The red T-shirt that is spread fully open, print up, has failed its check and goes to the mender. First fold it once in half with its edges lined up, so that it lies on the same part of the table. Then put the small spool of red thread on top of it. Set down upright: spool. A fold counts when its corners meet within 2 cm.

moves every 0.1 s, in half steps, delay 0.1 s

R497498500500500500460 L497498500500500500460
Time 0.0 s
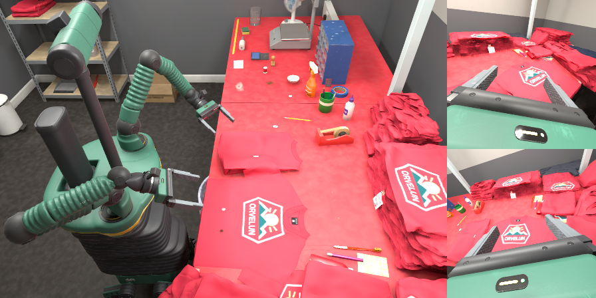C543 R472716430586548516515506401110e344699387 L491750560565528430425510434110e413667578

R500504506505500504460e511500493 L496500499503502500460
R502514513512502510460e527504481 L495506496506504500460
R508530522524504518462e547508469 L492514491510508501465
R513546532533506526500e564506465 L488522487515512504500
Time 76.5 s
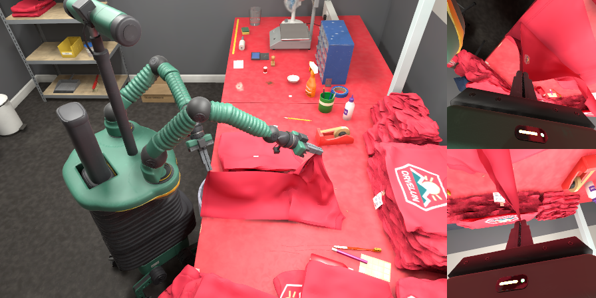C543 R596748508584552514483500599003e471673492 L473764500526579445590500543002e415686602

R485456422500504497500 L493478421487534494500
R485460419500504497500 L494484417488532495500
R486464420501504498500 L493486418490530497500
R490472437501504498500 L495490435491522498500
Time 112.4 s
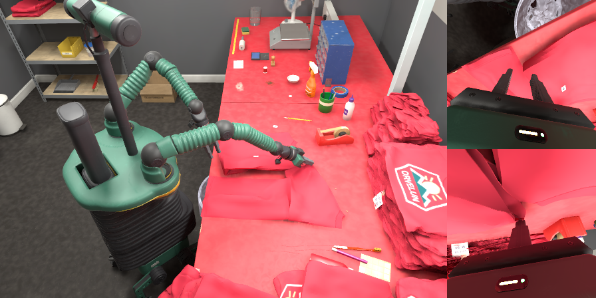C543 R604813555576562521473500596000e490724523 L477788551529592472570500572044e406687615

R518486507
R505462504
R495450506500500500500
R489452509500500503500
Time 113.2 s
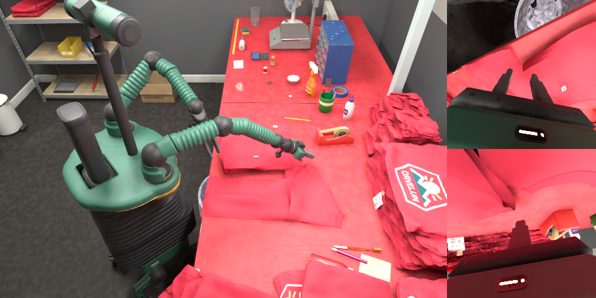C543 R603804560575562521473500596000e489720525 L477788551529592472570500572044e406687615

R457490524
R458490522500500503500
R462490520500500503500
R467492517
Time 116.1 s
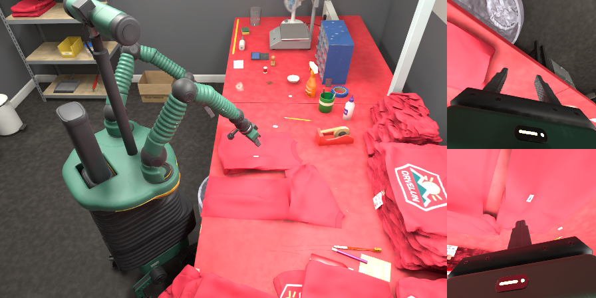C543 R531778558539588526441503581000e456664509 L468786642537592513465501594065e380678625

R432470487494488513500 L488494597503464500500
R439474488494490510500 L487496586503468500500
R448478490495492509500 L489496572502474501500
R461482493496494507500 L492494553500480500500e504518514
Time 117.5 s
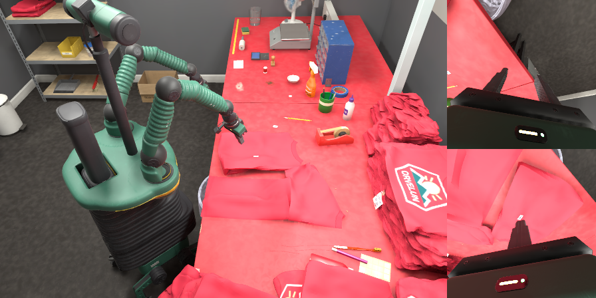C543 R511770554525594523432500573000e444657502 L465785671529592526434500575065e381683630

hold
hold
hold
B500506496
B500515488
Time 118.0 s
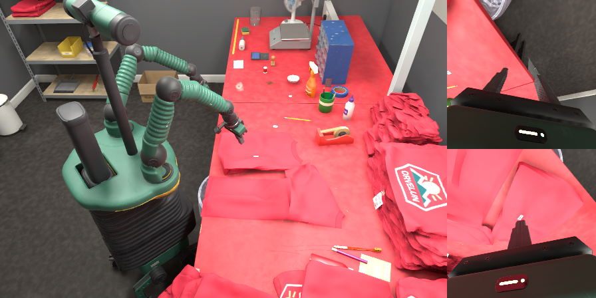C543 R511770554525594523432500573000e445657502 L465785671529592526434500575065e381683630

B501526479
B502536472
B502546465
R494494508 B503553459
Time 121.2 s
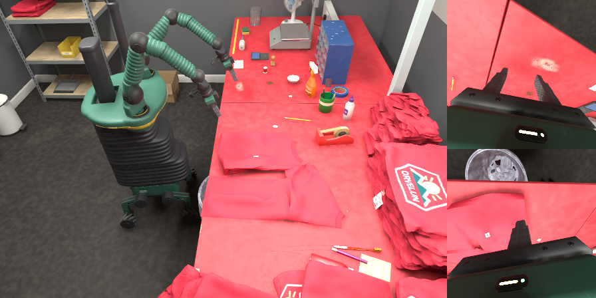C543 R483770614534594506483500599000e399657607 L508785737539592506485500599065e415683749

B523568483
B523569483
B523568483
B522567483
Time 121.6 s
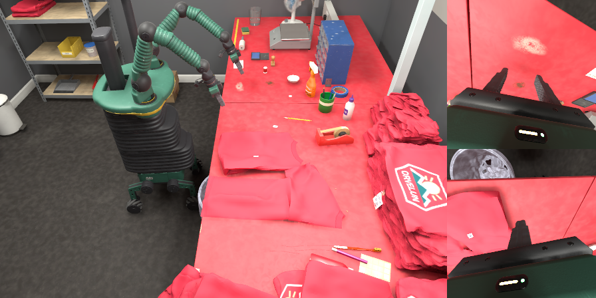C543 R488770638534594504488500599000e404657635 L520785759539592504491500600065e428683776

B522566484
B521564485
B520561485
B519557485
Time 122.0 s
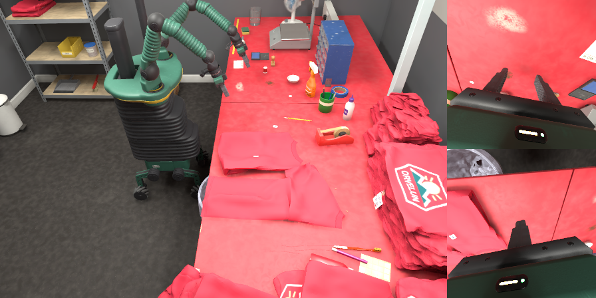C543 R495770661534594502493500600000e410657662 L532785781539592502495500600065e441683801

B518554486
B517550488
B515545489
B513540490
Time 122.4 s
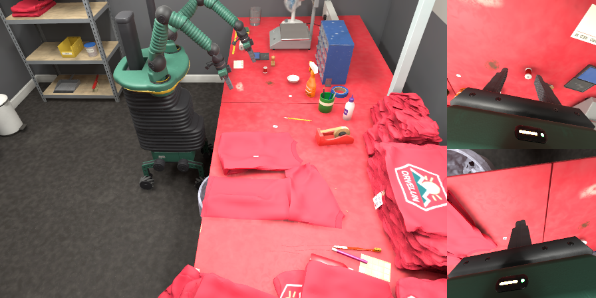C543 R501770680534594501498500600000e416657685 L543786798539592500500500600065e453683822

B511535491
B510529493
B508523495
B505517496
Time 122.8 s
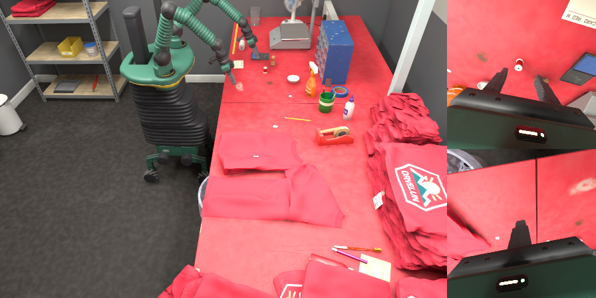C543 R505770692534594500500500600000e420657699 L551786809539592499502500600065e461683835

B503511497
hold
hold
hold
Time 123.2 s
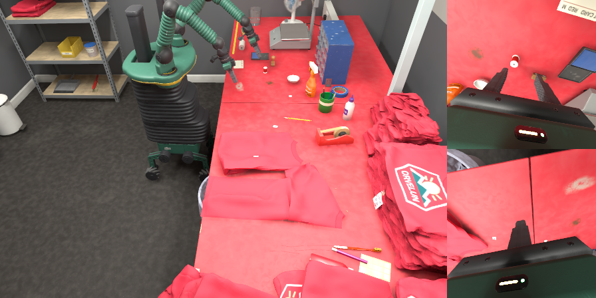C543 R507770696534594499501500600000e422657703 L553786813539592498503500600065e464683840

hold
hold
hold
L505510497
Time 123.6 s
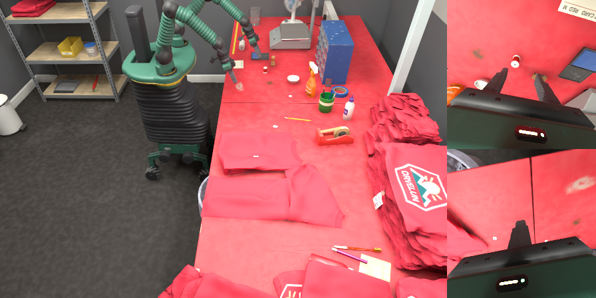C543 R507770695534594500501500600000e422657703 L553785812539592499503500600065e464683840

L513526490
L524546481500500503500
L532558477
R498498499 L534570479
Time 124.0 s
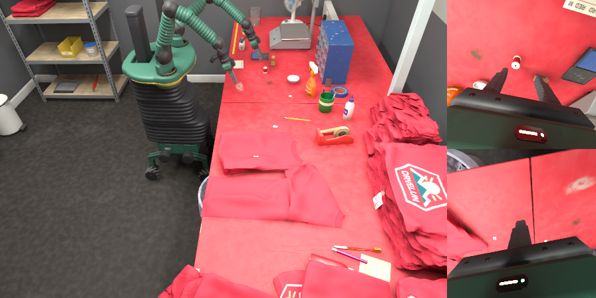C543 R506770696534594500501500600000e422657704 L556791810538592499503500600065e468688838

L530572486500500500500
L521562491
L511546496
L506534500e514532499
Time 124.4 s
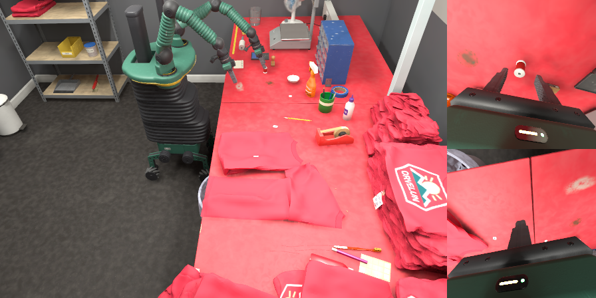C543 R507770696534594500501500600000e422657704 L562806807537593499503500600065e476700834

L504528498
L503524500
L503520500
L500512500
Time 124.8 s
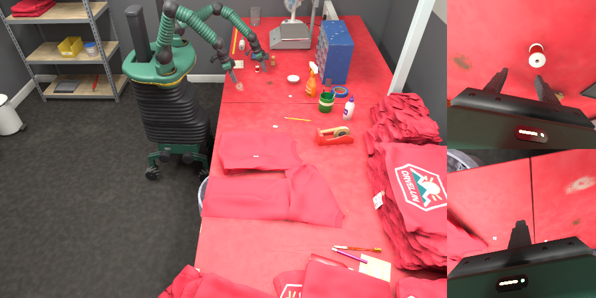C543 R506770696534594500501500600000e422657703 L564813807537593499503500600065e479705833

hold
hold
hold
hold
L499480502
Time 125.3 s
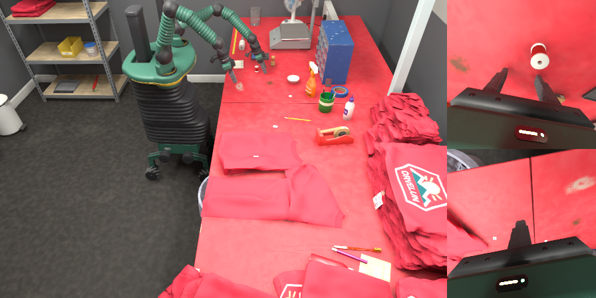C543 R506770695534594500501500600000e422657703 L564815807538593499503500600065e479707833

L497462500
L493442502
L482434503
L453452513
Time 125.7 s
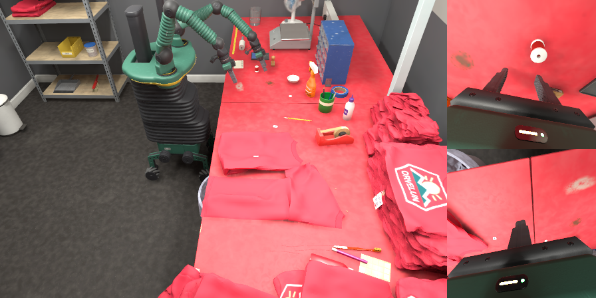C543 R507770695534594500501500600000e422657703 L564809807538593499503500600065e477702834

L424480522e463444522
L421504525
L438516518
L468528510
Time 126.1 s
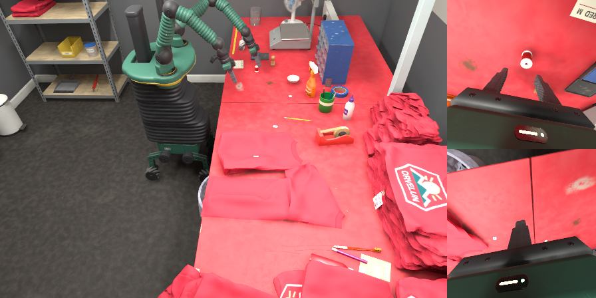C543 R506770695534594500501500600000e422657703 L551803811538592499503500600065e470690837

L493536502
L504534498
L503528500
L503522500
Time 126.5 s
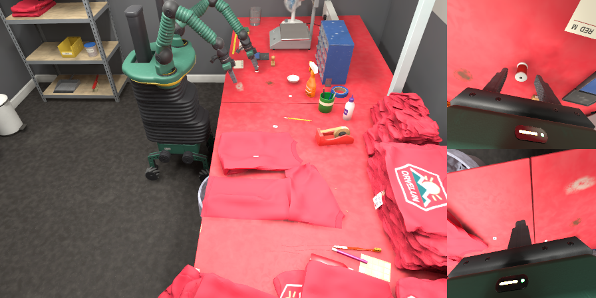C543 R507770695534594500501500600000e422657703 L548810812537593499503500600065e472692835

L501520498
L501512498
hold
hold
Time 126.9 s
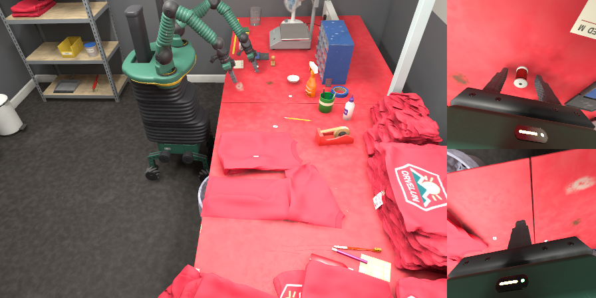C543 R506770696534594500501500600000e422657703 L549815812537593499503500600065e474695834

L497496500
L497496500
L497496500500500500460
L498496499500500500460
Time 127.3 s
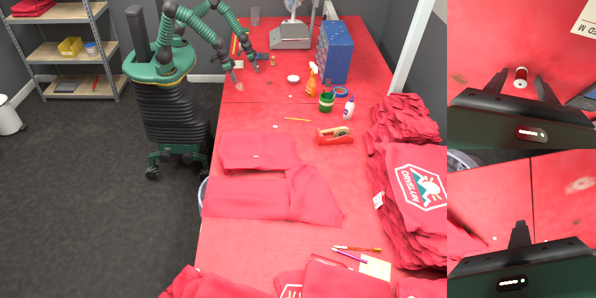C543 R506770696534594500501500600000e422657703 L549815812538593499503500600065e474695834

L498496499500500500460
L497498500500500500460
L497498500500500500466
hold
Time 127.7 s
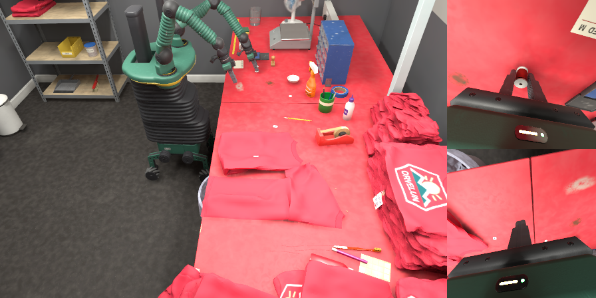C543 R506770695534594500501500600000e422657703 L549815812537593499503500600027e474695834

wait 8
L497486500
L496474502
L496464502
L493458502
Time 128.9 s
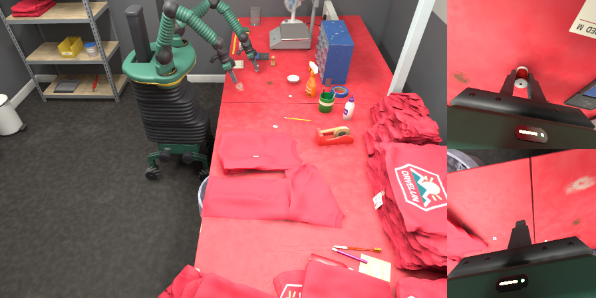C543 R507770695534594500501500600000e422657703 L549813812537593499503500600027e473693835

L493442499
L498430493500502500500e475472518
L510434469500506500500e488488511
L524446444500512500500
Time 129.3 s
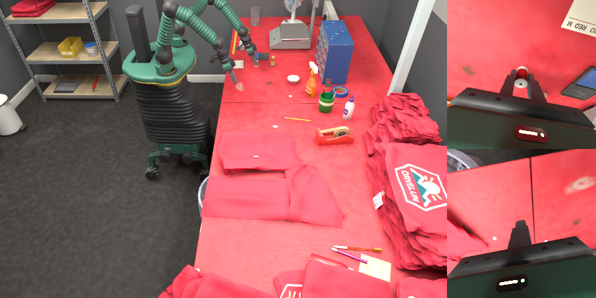C543 R506770695534594500501500600000e422657703 L548802811538593498504500600027e468687837

L535460427500514500500
L537472422500516500500
L535478425500514500500
L531480432500512500500
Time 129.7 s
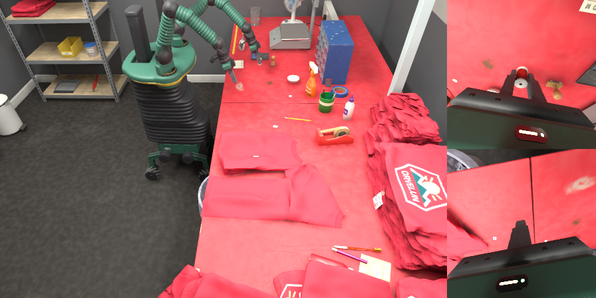C543 R507770696534594500501500600000e422657703 L555793798537593495513500599027e471689834

L524480450500510497500
L515484463500508497500
L507490482
L501494496
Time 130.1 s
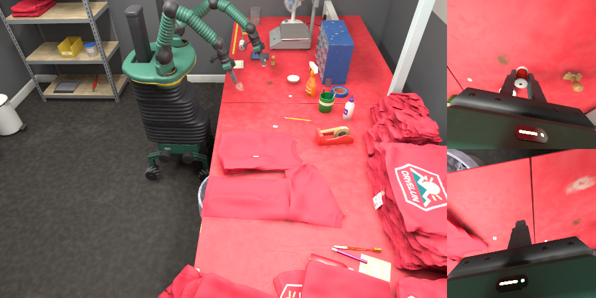C543 R507770695534594500501500600000e422657703 L560790786537593492521500598027e474693829

L499496502
hold
hold
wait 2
B500496499
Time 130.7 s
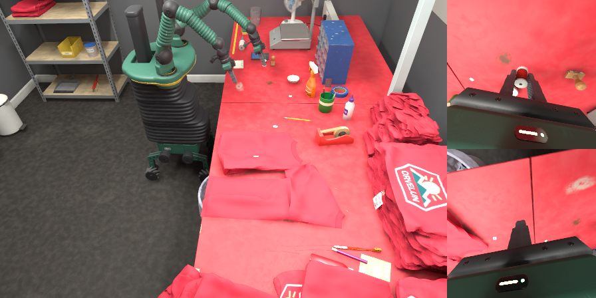C543 R506770695534594500501500600000e422657703 L561790786537593492521500598027e475693828

B499489498
L497496497500500500500 B497481497
B496473496
B496466495
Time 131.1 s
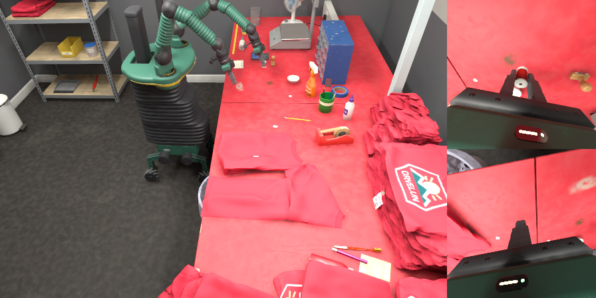C543 R505770690534594499502501600000e420657699 L560790780536593491522501598027e474693823

B495459494
B494453492
B493447491
B492443491
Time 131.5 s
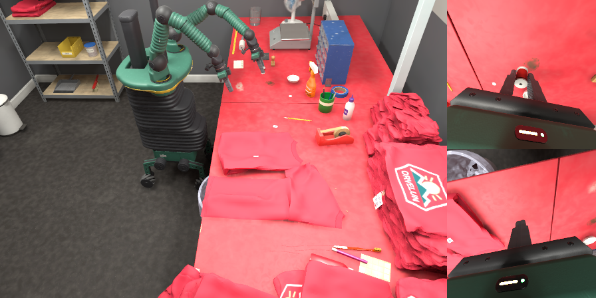C543 R499770668534594499504500600000e415657681 L555790757536593491524500597027e471693804

B491439490
L497496497 B491435489
B491432489
B491431489
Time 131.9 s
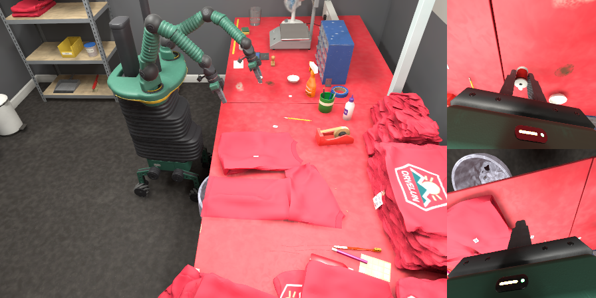C543 R489770638534594497507500600000e406657654 L548790725536593490527500596027e466693776

B490430489
B490430488
B491431488
B491434489
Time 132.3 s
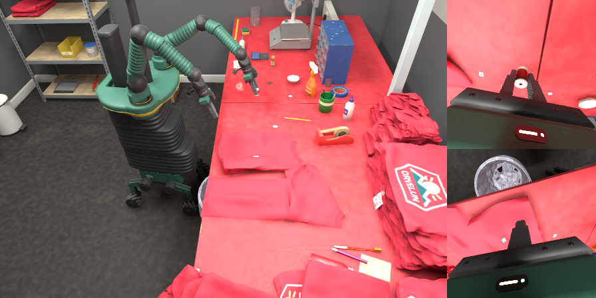C543 R477770604534594496511500599000e394657624 L539790689536593489531500595027e458693743

B491437490
B492440490
B493444491
B493450492
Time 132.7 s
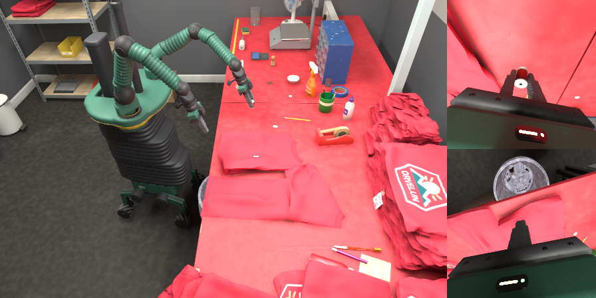C543 R465770574534594496514500599000e383657596 L530790657535593488533500594027e451693713

B494456493
B495462494
B496469495
B497476496
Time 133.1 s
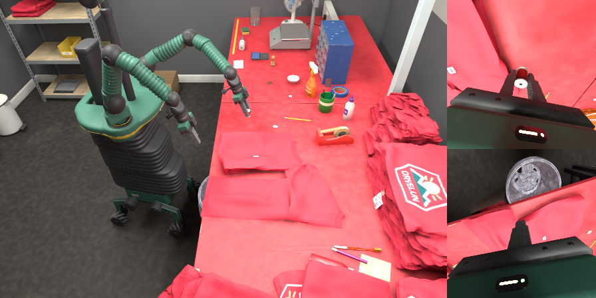C543 R456770554534594495516499599000e375657577 L523790636535593487535500594027e445693693

B498484497
B499492498
B501495499
B503491499
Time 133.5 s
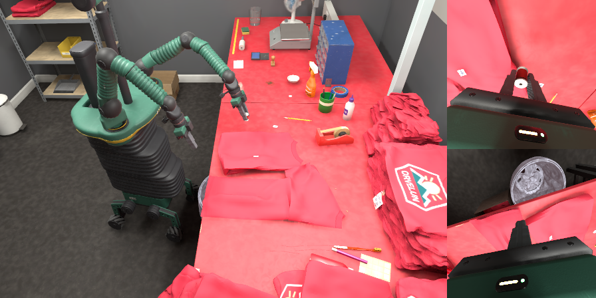C543 R453770547534594495517500599000e371657569 L521790628535593487536500593027e443693685

B505481497
B508471495
B511462493
B512454492
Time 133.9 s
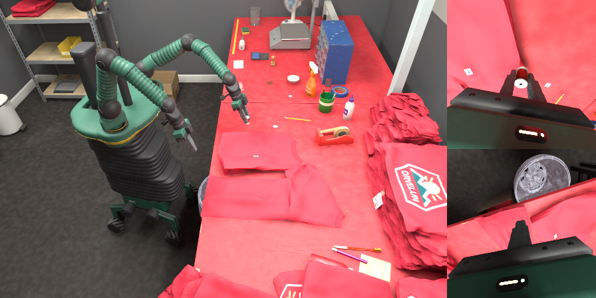C543 R453770539534594493518501598000e371657561 L521790619535593485537501593027e443693676

B514448491
B516443490
B517439489
B517437489
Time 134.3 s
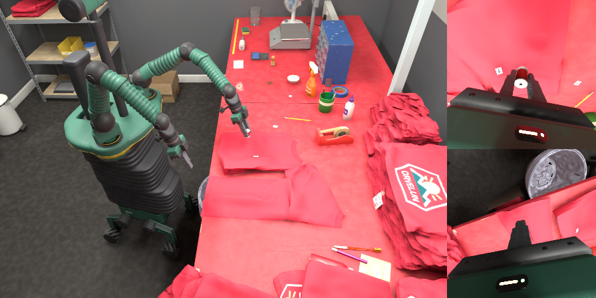C543 R450770509534594493521500598000e369657537 L521790587534593485540500592027e444693649

B518436488
B518435488
B517437489
B516441489
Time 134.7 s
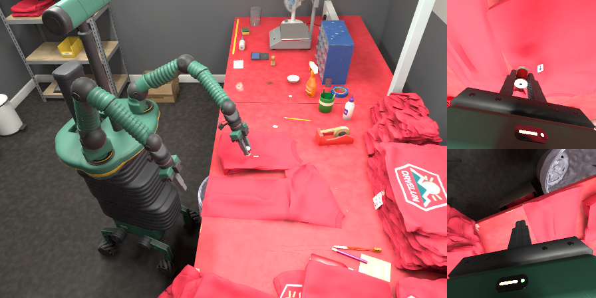C543 R446770476533594492524500597000e365657507 L519790552534593484543500590027e445693617

B515446490
B513452492
B511459493
B509467494
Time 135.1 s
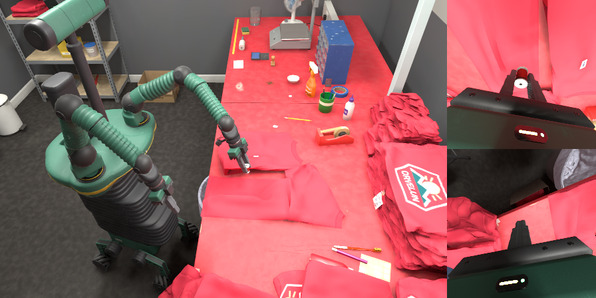C543 R441771449533594491527499596000e362657482 L516790523533593483546499589027e444693589

B507476495
B504486497
hold
hold
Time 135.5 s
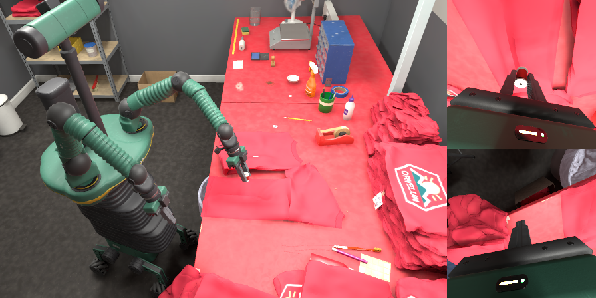C543 R439771439533594491528499596000e360657470 L515790511533593483547499588027e444693577

hold
hold
hold
hold
